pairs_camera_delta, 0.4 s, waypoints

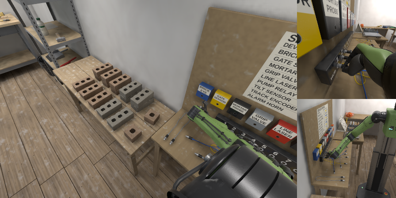R 421 172 791, 52 35 78, 67 40 -62, 2, tips 16 34 124, 16 58 126, 7 45 63, -10 43 56. Base. Head -34 46. Camera 1624, 0 -70 -72

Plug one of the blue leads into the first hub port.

position x=+10 y=-8 z=+10 rotation rx=+0.6 ry=-0.7 rz=+0.1 grip=-2 thumb thumb_x=+6 thumb_y=+34 thumb_z=-17 index index_x=+8 index_y=-36 index_z=-21 middle middle_x=+0 middle_y=+0 middle_z=+0 ring ring_x=+0 ring_y=+0 ring_z=+0 | base forward=+0 left=+0 turn_left=+0.0
